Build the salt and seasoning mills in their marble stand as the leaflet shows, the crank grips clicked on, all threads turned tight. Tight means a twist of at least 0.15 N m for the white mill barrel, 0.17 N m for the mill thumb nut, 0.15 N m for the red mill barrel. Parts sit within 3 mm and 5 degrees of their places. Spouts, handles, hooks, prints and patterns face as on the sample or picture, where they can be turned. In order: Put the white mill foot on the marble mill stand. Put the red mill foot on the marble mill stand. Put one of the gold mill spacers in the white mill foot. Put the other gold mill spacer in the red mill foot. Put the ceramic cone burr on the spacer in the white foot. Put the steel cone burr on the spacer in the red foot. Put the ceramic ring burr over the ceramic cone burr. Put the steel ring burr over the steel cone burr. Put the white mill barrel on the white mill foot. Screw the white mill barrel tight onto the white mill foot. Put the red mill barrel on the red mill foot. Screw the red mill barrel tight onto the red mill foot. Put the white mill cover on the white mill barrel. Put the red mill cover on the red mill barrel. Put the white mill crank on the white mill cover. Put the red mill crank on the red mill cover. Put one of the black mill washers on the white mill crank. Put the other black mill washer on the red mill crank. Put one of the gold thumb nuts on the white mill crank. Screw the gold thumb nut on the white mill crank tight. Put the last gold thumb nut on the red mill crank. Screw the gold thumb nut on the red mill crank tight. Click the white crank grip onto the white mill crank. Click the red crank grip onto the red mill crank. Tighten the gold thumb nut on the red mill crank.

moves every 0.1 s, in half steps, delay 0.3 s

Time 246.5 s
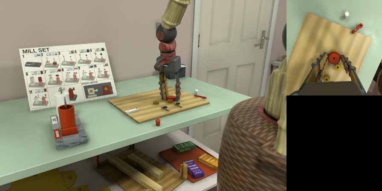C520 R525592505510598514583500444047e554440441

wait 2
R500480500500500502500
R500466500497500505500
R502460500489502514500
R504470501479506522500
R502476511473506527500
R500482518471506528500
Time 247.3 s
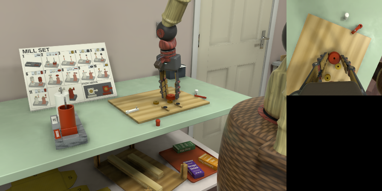C520 R525587505506599512583501444046e556437440

R499488522473506529500
R500494520473506527500
R500496520475506527500
R500498520476506525500
R501502521476504525500
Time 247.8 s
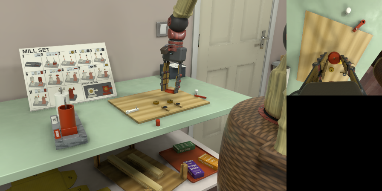C520 R525583510484598489579506439046e564440449

R501502521476504525500
R500502520476504525500
R500502518476506523500
R500504518476504523500
R500504518474504523500
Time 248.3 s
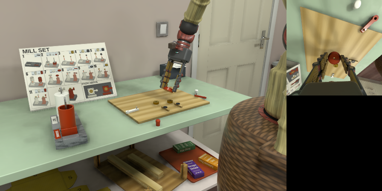C520 R525584515464589471575509435046e570450463

R498504518474504523500
R498504518474504523500
R498504518474504523500
R498504518472504524500
R500504520470504524500
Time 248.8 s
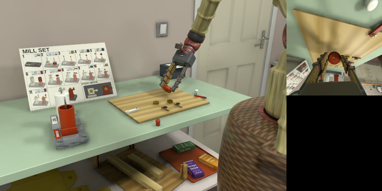C520 R524586521445569453571508430046e575466476

R500506520470504524500
R498510518470504524500
R499512514470504526500
R500514510472502524500
R499514506475502521500
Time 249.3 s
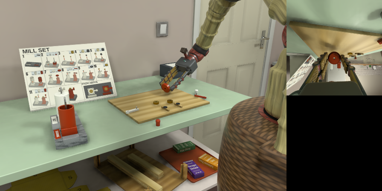C520 R524588527432543440568504426046e580490488

R498510500480502516500
R499506496488502510500
R499500496495500505500
hold
R498498498500500500500
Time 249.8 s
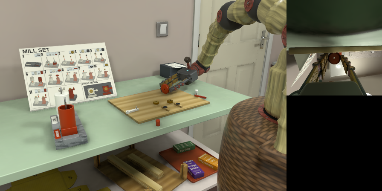C520 R524592529426519435566500425046e582511492

hold
hold
R501496496
R501498496
R501500496
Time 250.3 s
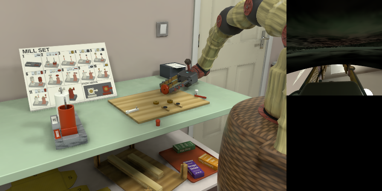C520 R524592529426518435566500425046e582512492

hold
R499502496
R498500498
hold
hold
R499498496500500498517
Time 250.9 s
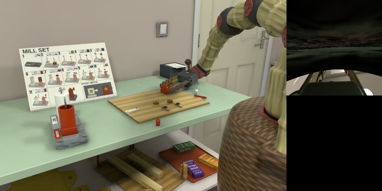C520 R524592529426518435566500425045e582513492

hold
hold
hold
hold
hold
hold
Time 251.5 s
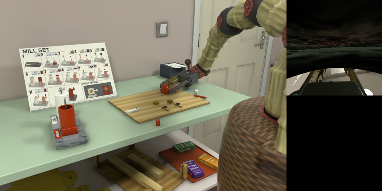C520 R524592529426518435566500425048e582513492

hold
hold
hold
R504494493503502497504
R507492487506502493500
R505490487509500488500
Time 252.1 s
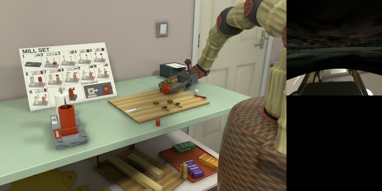C520 R524592529427518435567500425062e582513492

R502488492514498483500
R497486495521498478500
R497486495527500473500
R497488493527500469500
R497488493528500467500
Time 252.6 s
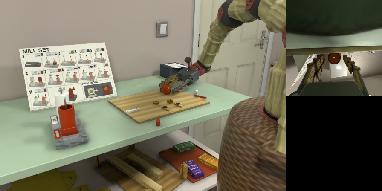C520 R525591527429530437566499425067e581500490

R497490495527498469500
R497490495527498469500
R497492495527498469500
R495490495527500469500
R495490493527500469500
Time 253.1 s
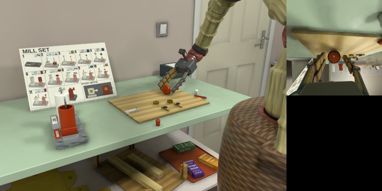C520 R524589526442563449566500425067e577477482

R495490493527500469500
R495492493527498469500
R497494493527498469500
R495494495527500469500
R495494493527500469500
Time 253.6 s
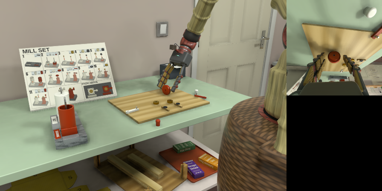C520 R523588526462586467566500425067e569459471

R496494491527500469500
R495496493527500469500
R495496493527500469500
R495498493525498469500
R497498493527498469500
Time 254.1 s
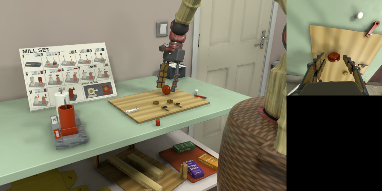C520 R522587525487599489566501425067e561448459

R497498493528500467500
R497498493528500467500
R497498495527500469500
R499502494527500469500
R499500496527500469500
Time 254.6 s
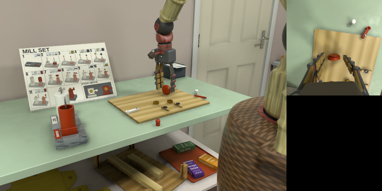C520 R521587524513598513567501426067e551445450

R499500496527500469500
R499502496527500469500
R501504496528500467500
R503502497528500467500
R500502498529500470500
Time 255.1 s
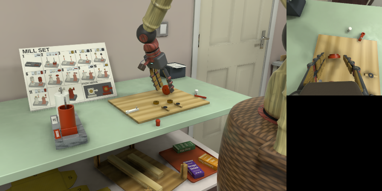C520 R519588522537586535567501426067e540450444

R500502498527500469500
R502504498525500473500
R502504498522500476500
R503502497516500483500
R503500497511500488500
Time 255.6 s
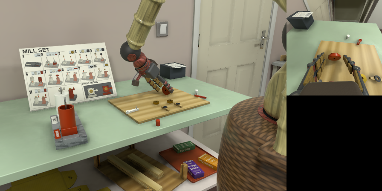C520 R519589522555565551568501426067e528463441

hold
hold
hold
hold
R504498501
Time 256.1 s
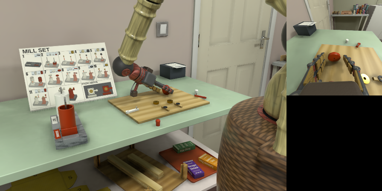C520 R519590521562553558568501426067e524468441

hold
R504498499
R504498499
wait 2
R505496503
R507496504
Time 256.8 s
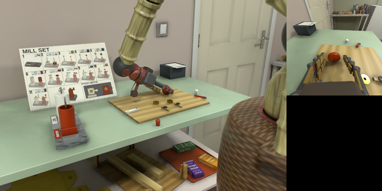C520 R519590522562553558568501426067e524468441

hold
hold
hold
hold
R502496500
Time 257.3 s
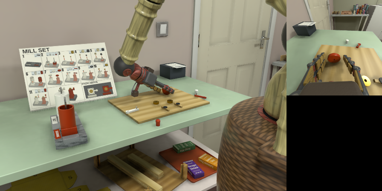C520 R519590522562553558568501426067e524468441

hold
R502496500
hold
hold
R502496500500500500477
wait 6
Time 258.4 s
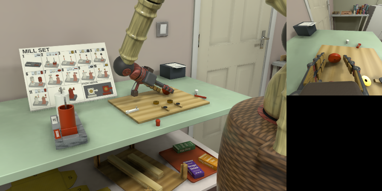C520 R519590522562553557568501426066e524468441

hold
hold
hold
hold
hold
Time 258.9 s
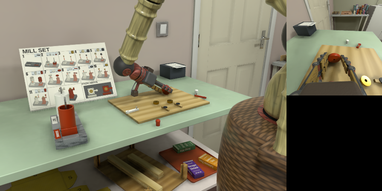C520 R519590522562553557568500426046e524468441

R503472497497500505500
R499444494492500510500
R492414488483500519500
R487404477476500523500
R469400462473500527500
R457414445473500529500
R443436432473502527500
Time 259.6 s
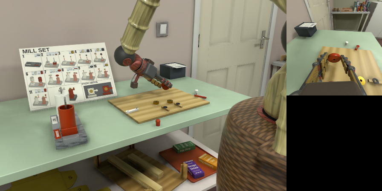C520 R517576520555565552568501427046e532453436

R439456425474502525500
R437472424476502525500
R437480422476500525500
R438484420476500525500
R436484420476500525500
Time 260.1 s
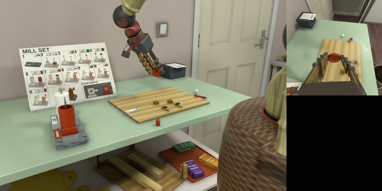C520 R505562505540584537568500427046e540436426

R436484420476502525500
R435484422474502525500
R436484420474500525500
R435484422475500527500
R436484420475500527500
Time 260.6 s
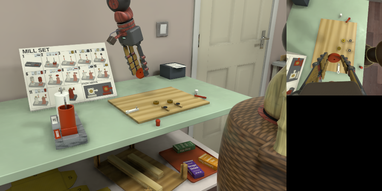C520 R489558485521596520568500427046e543430419

R438484420476500525500
R436482420476500525500
R434482420475500527500
R432482417473500527500
R431480415473500529500
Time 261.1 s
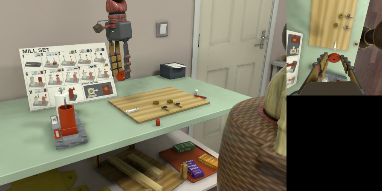C520 R470555463498600498568500427046e545427415

R429480412473500529500
R431480415473500529500
R437486422476500525500
R447492435479500522500
R463500453483500519500
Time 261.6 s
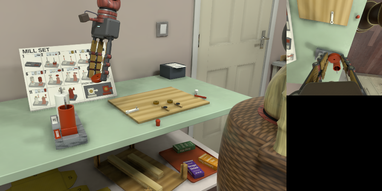C520 R453551442475594477568500427046e545427412

R476506468487500513500
R489508483492500508500
R497508493495500505500
hold
hold
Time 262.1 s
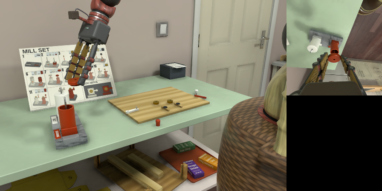C520 R444552431464586465569500427046e542429412

hold
hold
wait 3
R489498485
R474500472
R469506466500500498500
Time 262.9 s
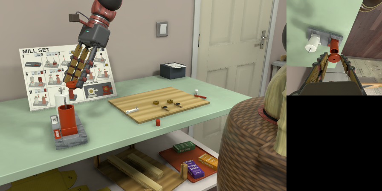C520 R443552431463586464569500427046e542430412

R476514472
R487518483
R497516495
R504514501
R506518501
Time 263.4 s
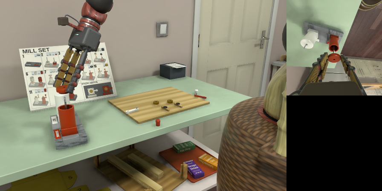C520 R437556425464586465569499427046e537432411

R504526499
R502534498
R502534498
R502528498
R504520499
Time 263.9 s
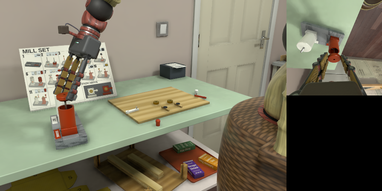C520 R437562425463586465569499427046e535435412

R504514499
R504506501
hold
hold
R502504498500500498513
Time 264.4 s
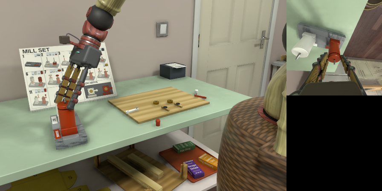C520 R437567425463586465569500427046e533437413

hold
R504502499
hold
hold
hold
hold
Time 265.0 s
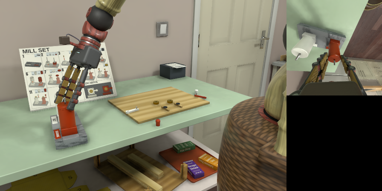C520 R437568425464586465569499427052e532438413

hold
hold
R502480500502498502500
R504464501505492503500
R509458506511482505500
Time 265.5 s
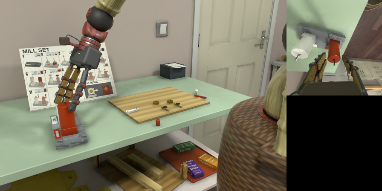C520 R437568425464586465569499427060e532438413

R514468509515472505500
R519480517517466508500
R522488521519464508500
R525496524519464508500
R525498524519464508500
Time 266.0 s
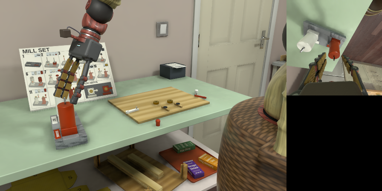C520 R439561427466588467580509441060e536434412

R526502522517464508500
R524504522517464506500
R523506524517464506500
R523504524517464506500
R524504522517464506500
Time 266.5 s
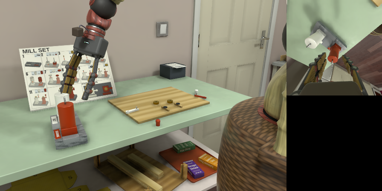C520 R444562433469591471593522472059e538434413

R524506520515466505500
R524508520515466505500
R522508521516464503500
R522506521516464503500
R522508521514464503500
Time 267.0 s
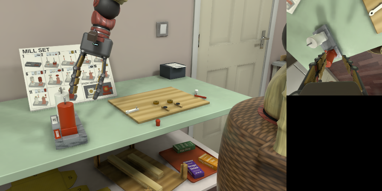C520 R449564438473593474596529502060e540434414

R524508522513464505500
R524508522513464505500
R524506520514464503500
R522506519514464503500
R522508521514464503500
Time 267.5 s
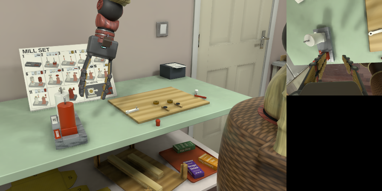C520 R454567444477595478588530536060e540435415

R522508521512464501500
R522508521512464501500
R522506521512464503500
R524508522512462503500
R524506522512462501500
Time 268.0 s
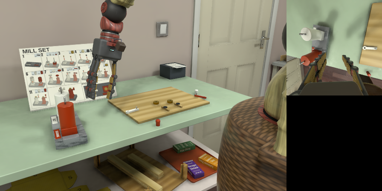C520 R460570450482597482569525568059e541436417

R524508520510464500500
R522508519510464500500
R522508521510462500500
R522508521510462500500
R524508522510462500500
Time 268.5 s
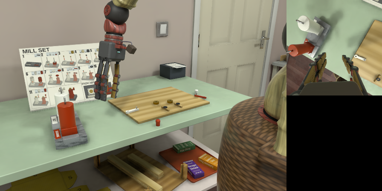C520 R465573455486598486543519588060e541437418

R524508522511462498500
R524506522511462498500
R524508522509462498500
R524508522509460498500
R524508522507460497500
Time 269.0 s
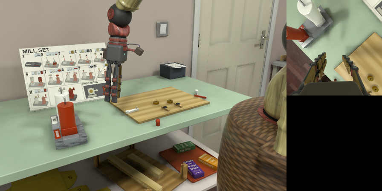C520 R469575461490599490514511598059e541438420

R524508522507460497500
R524510520507460497500
R522510519509460498500
R522512519507462495500
R519516517507462495500
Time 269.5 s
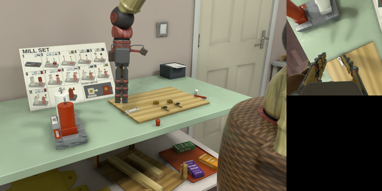C520 R475578466495600494478505598059e541440422

R515520514507462495500
R508516508505470497500
R505510503502480498500
hold
hold
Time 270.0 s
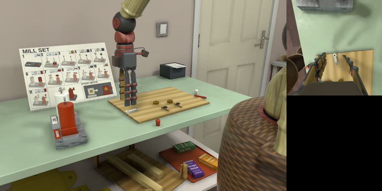C520 R479583471500600499445501584060e540442424

hold
R502498498500500500500
R502500500500500500474
R502512498
R502524498
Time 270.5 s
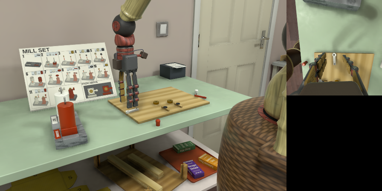C520 R479584471500600499442501581059e539442424

R503532497
R502528498
R504522499
R504512499
R502504500
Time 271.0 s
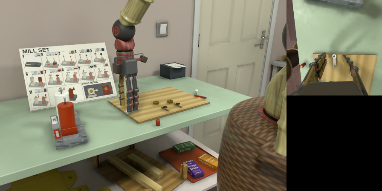C520 R479590471501600499442501581052e537446426

hold
hold
hold
R504496499502498500479
hold
